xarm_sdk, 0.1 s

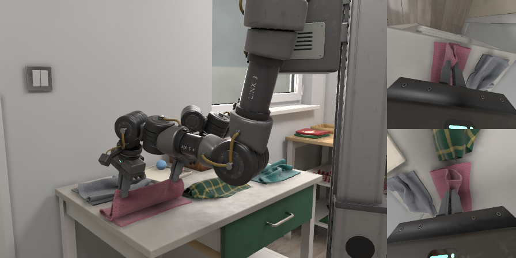R 416 -52 91, 32 -5 -95, -85 43 -31, 4. L 504 123 89, 27 -14 -95, 85 -43 31, 6. Base. Camera 14 900 410, 33 -93 -15, -94 -33 0
right.set_servo_cartesian([416.0, -51.5, 90.6, -162.0, 5.5, -115.2])
right.set_gripper_position(29)
left.set_servo_cartesian([503.8, 122.8, 88.9, 162.0, 0.1, 63.0])
left.set_gripper_position(50)
base.move(0.0, 0.0, 0.0)

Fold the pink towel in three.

right.set_servo_cartesian([432.4, -60.4, 112.5, -162.8, 7.5, -114.7])
right.set_gripper_position(0)
left.set_servo_cartesian([520.5, 114.4, 111.8, 163.1, 0.2, 63.0])
left.set_gripper_position(56)
